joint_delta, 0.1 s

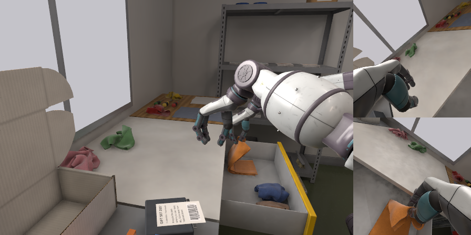R joints 91 54 -70 118 44 -77 63, 701 -189 813, -8 1 -100, 100 0 -8, 0, tips 17 51 151, 31 69 154, 6 73 155. L joints 101 48 -61 104 60 -75 34, 807 182 965, -1 0 -100, -95 30 0, 29, tips 21 -33 153, 30 -83 154, 6 -83 154. Torso joints 373. Base. Camera 770 897 1273, 22 -93 -31, -97 -23 1

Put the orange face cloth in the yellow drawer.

R478512494519476519503500t507522491i499486494m501490495 L500500500500500500500501t500500500i500500500m500500500 B500500500
